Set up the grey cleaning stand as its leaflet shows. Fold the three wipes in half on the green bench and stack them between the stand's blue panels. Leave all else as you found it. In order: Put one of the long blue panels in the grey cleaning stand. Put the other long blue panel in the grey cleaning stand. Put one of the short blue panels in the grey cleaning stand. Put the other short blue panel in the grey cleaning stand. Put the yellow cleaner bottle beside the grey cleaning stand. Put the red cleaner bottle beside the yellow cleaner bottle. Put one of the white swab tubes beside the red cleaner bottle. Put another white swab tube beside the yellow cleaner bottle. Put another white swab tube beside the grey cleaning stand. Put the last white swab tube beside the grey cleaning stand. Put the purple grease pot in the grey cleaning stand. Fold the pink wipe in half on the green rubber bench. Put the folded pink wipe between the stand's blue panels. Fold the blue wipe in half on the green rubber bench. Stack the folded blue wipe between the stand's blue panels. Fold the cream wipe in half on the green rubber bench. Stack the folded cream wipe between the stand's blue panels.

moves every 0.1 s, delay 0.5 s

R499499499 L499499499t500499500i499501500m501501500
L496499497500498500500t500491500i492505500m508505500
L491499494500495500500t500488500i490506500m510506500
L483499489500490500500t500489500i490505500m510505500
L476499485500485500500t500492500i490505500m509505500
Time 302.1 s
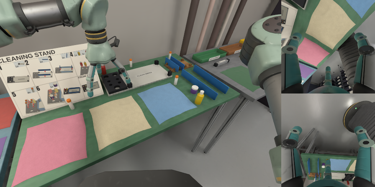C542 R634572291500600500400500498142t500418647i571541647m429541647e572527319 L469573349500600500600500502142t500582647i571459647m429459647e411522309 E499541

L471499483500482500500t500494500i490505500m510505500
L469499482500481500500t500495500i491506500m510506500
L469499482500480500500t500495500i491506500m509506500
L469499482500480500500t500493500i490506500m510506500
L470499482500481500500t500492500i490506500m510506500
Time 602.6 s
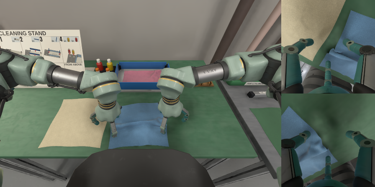C549 R534628323514599499546493412104t500440647i552530646m448530646e593551317 L468628318486599501553507584088t500552646i545475647m455474647e407553316 E500548

R500502499 L500502499
hold
hold
R502501499t500492499i506504500m493504500 L499502500t500509500i507495500m491496500
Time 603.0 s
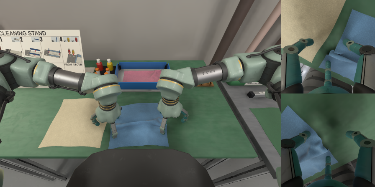C549 R534629323514599499546493412104t500440647i552530646m448530646e592551317 L468629318487599501553507584088t500552646i545475647m455474647e408554316 E500548

R503501500t500484499i514508500m483509500 L498501500t500520500i514491500m482491500
R503501501t500476498i516509500m477513499 L497501501500499501500t500532498i520488500m471484498
R503502500t500485499m476514497 L497502501t500530496i518490500m467482496
R503503498500499499500t500494500m476514493 L497503499500499501500t500514498m466482492
R503502498t500501501m483509492 L496503498t500501501m474487490
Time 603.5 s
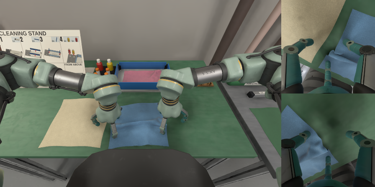C548 R533630323513599499546493412104t500440647i552530646m448530646e593552317 L468630318487599500553507584088t500552646i545474647m455474646e407554317 E500548

R503500498t500503501 L496501498501499501500t500496502m485493492
R504500500501499499500t500505502m503498501 L496500500t500493503m503502502
R504500501t500506502m510494504 L497500501t500492503m512506506
R504500501t500506502m510494504 L496500502500499501500t500491503m513507507
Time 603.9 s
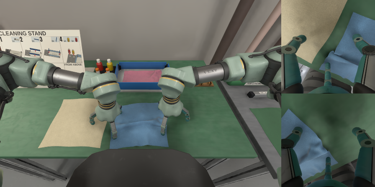C549 R534629324513599499546493412142t500418645i568540646m432540648e594552316 L467630319487599499552507585142t500584644i567461647m434461648e406554316 E500548

R504500501m507496503 L496500501m509505504
R504500501t500505502m507496503 L495500501i495503502m509505505
R504500502m507496503 L495500501499498501500t500491504i488507504m515509506
R504500501m507496503 L495501502t500487504i483510504m520511506
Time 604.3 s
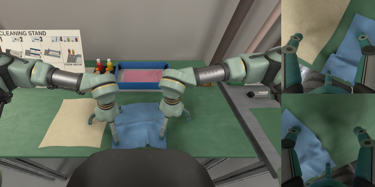C549 R535630324513599500547494412142t500417646i569540646m422545643e594551316 L466630320487599501552506585142t500585645i569460647m419454641e406554316 E500548

R503500501m507497502 L495501502t500489503i488507502m517510505
Rm506497502 L495502502t500492502i495503501m512507503
Rm506497502 L495502501500499501500t500495500i502499499m507504501
R501501500500500499500 L495502502t500498500i505497499m504502501
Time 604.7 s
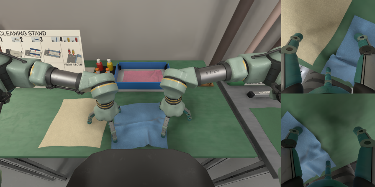C548 R536630325513599500548494412142t500420647i569540646m428542645e595551316 L465630321487599501552506585142t500580647i567462648m427458646e405554315 E500548

Rt500501500 L495502502500498501500t500499499i505497498m503501500
L495502502i504498498m504501500
Lt500500499i503498498m504501500
Rt500500499 Lm504501500
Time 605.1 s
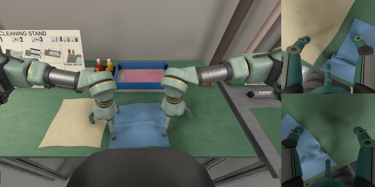C548 R537629325513599500548494412142t500422647i569540646m431540646e596551316 L464629321487599500551506586123t500574649i554469651m436463649e403554315 E500548

Rt500499500 L498501500
R501501500500500499500 Li501499499m504501500
hold
Rm505498503
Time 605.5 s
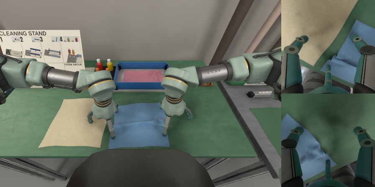C548 R537629325513599500548494412142t500422647i569540646m431540646e596551316 L463629322488599500550506586128t500573647i559466649m434463647e402554314 E500548

hold
Rt500499499
Rt500498499
R500500499 L499500499t500499500m502501501
R500495499m506498501 L499495499
R500491499 L499490499
